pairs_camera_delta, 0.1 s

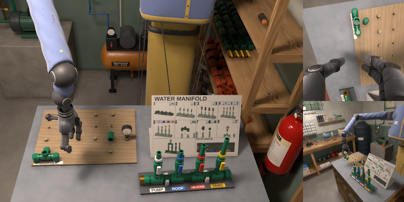R -334 173 1397, -4 72 69, 15 -68 72, 48, tips 0 -36 177, 15 35 178, -15 35 178. Base. Camera 2092, 5 -73 -68

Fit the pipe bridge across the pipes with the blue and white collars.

position x=-50 y=+6 z=+20 rotation rx=+0.6 ry=-4.6 rz=-3.8 grip=-1 thumb thumb_x=+0 thumb_y=+0 thumb_z=+0 index index_x=+0 index_y=+0 index_z=+0 middle middle_x=+0 middle_y=+0 middle_z=+0 | base forward=+0 left=+0 turn_left=+0.0
